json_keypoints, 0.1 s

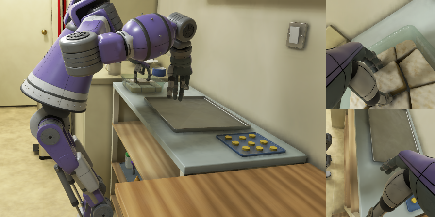R 236 -382 178, -15 -21 -97, 56 79 -26, 96, tips 15 -12 123, 23 106 124, 6 106 125, -10 40 66. L 361 412 49, 0 0 -100, -98 -19 0, 50, tips 15 -13 124, 24 -78 125, 6 -78 125, -11 -43 56. Base. Camera -145 -1325 441, 33 90 -29, 94 -33 7
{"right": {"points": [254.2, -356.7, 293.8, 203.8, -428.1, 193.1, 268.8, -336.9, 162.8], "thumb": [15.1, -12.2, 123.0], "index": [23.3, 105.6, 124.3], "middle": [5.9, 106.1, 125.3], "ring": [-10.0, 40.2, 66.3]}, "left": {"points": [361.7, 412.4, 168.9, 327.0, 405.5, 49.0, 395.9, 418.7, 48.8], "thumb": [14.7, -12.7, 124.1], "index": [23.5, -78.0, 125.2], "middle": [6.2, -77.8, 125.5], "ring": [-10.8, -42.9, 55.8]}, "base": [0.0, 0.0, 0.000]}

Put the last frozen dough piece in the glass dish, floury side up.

{"right": {"points": [254.4, -356.6, 294.1, 204.0, -427.9, 193.4, 269.0, -336.8, 163.1], "thumb": [14.9, -11.9, 123.1], "index": [22.6, 105.6, 124.3], "middle": [5.4, 106.2, 125.3], "ring": [-10.0, 40.2, 66.2]}, "left": {"points": [361.6, 412.4, 167.9, 326.6, 405.3, 47.9, 396.6, 418.9, 47.9], "thumb": [14.7, -11.6, 124.1], "index": [23.5, -79.0, 125.2], "middle": [6.4, -78.7, 125.3], "ring": [-10.8, -42.9, 55.7]}}
